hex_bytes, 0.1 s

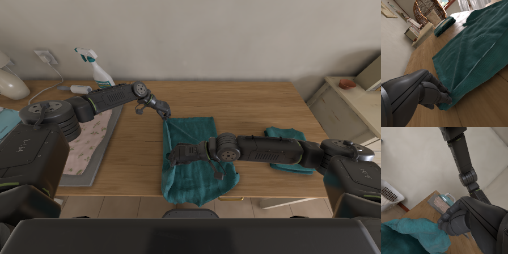R -59 481 181, -51 86 0, -86 -51 0, 0, tips 12 36 104, 18 44 106, 3 40 106, -11 38 102, -23 40 92. L -136 561 455, -3 100 -1, -99 -3 -12, 0, tips 13 -34 106, 18 -46 106, 5 -46 107, -11 -38 103, -23 -40 92. Base. Head 0 54. Camera 1403, 0 81 58, 100 0 0

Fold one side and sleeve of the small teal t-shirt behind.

7FF7A68047C27FE801FFF8008008008008008008008008008008008008008008008087E07F07B1802809FFF800800800800800800800800800800800800800800800800800800800800
